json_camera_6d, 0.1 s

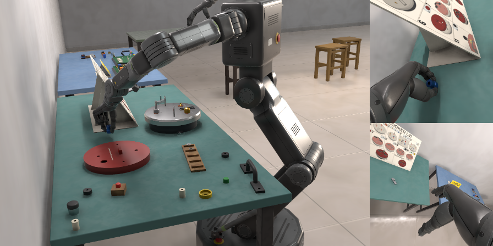R 83 -514 2152, 5 94 34, -99 0 14, 96, tips 15 -12 123, 21 106 124, 4 106 125, -13 107 122, -28 104 102. L -309 25 1663, 5 94 34, 71 21 -68, 17, tips 15 -31 124, 24 -62 126, 6 -63 125, -10 -41 57, -21 -41 52. Base. Camera 609, -5 -94 -34
{"right": {"position": [0.083, -0.514, 2.152], "rotation": [-0.135, 0.344, -0.929, -0.990, -0.002, 0.143], "gripper": 0.096, "thumb": [0.015, -0.012, 0.123], "index": [0.021, 0.106, 0.124], "middle": [0.004, 0.106, 0.125], "ring": [-0.013, 0.107, 0.122], "little": [-0.028, 0.104, 0.102]}, "left": {"position": [-0.309, 0.025, 1.663], "rotation": [0.705, -0.272, 0.655, 0.708, 0.206, -0.676], "gripper": 0.017, "thumb": [0.015, -0.031, 0.124], "index": [0.024, -0.062, 0.126], "middle": [0.006, -0.063, 0.125], "ring": [-0.010, -0.041, 0.057], "little": [-0.021, -0.041, 0.052]}, "base": [0.000, 0.000, 0.000]}

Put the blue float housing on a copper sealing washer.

{"right": {"position": [0.083, -0.515, 2.152], "rotation": [-0.135, 0.342, -0.930, -0.990, -0.002, 0.142], "gripper": 0.096, "thumb": [0.015, -0.012, 0.123], "index": [0.021, 0.106, 0.124], "middle": [0.004, 0.106, 0.125], "ring": [-0.013, 0.107, 0.122], "little": [-0.028, 0.104, 0.102]}, "left": {"position": [-0.294, -0.017, 1.647], "rotation": [0.786, -0.245, 0.568, 0.616, 0.237, -0.751], "gripper": 0.002, "thumb": [0.016, -0.040, 0.121], "index": [0.023, -0.056, 0.124], "middle": [0.006, -0.058, 0.123], "ring": [-0.010, -0.041, 0.056], "little": [-0.021, -0.042, 0.051]}, "base": [0.000, 0.000, 0.000]}
